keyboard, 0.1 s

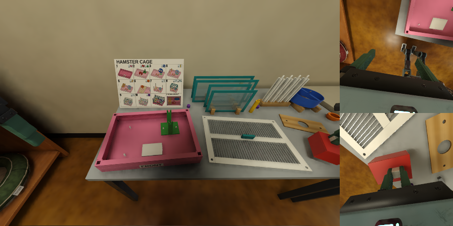R 688 412 255, 0 100 1, 49 -1 87, 19. L -329 196 123, -1 100 -2, 100 1 -1, 110. Base. Head 0 45. Camera 1278, 0 71 71, 100 0 0

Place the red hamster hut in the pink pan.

R> a24 r4 e2 x19
